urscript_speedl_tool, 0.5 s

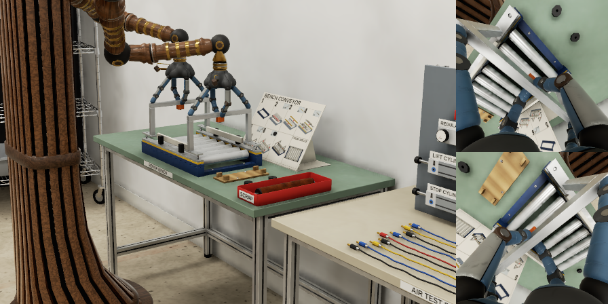R -32 534 2796, 0 100 0, -56 0 83, 13, tips 0 -16 178, 142 0 161, 0 17 179, -142 0 160. L -216 532 3075, 0 100 0, -56 0 83, 13, tips 0 18 178, 141 0 162, 0 -15 178, -141 0 162. Base. Camera 1568, 0 24 97, 100 0 0

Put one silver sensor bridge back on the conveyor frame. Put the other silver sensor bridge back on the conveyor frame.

speedl(in_tool([0.001, -0.001, 0.009, 0.00, 0.00, 0.00]), a=5) # right
rq_move(255) # right
set_thumb([0.000, 0.000, 0.000]) # right
set_index([0.000, 0.000, 0.000]) # right
set_middle([0.000, 0.000, 0.000]) # right
set_ring([0.000, 0.000, 0.000]) # right
speedl(in_tool([0.000, -0.001, 0.009, 0.00, 0.00, 0.00]), a=5) # left
rq_move(255) # left
set_thumb([0.000, 0.000, 0.000]) # left
set_index([0.000, 0.000, 0.000]) # left
set_middle([0.000, 0.000, 0.000]) # left
set_ring([0.000, 0.000, 0.000]) # left
set_base([0.000, 0.000, 0.000])
